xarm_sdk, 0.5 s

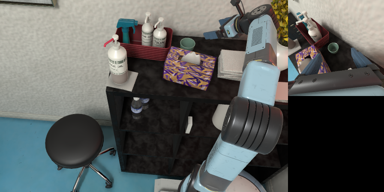R 164 -551 1324, 54 -52 -66, -65 -76 7, 94. Camera 394 300 2031, 4 -57 -82, -100 -9 1
arm.set_servo_cartesian([163.7, -550.6, 1324.0, 173.6, -48.5, -35.6])
arm.set_gripper_position(850)

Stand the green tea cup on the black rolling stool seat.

arm.set_servo_cartesian([232.5, -598.8, 1244.8, 178.5, -45.6, -19.5])
